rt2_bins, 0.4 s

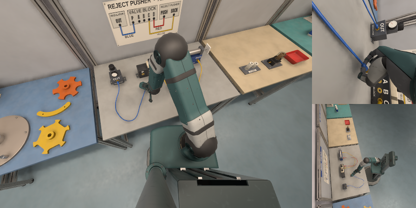R 518 247 876, 46 -22 -86, 44 90 0, 1, tips 18 36 105, 19 60 107, 6 45 63. Base. Head 0 64. Camera 2 173 1628, 44 0 -90, 0 -100 0

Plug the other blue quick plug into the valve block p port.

0 132 128 140 96 135 155 255 128 128 128 128 128 128 128 128 128 128 128 128 128 128
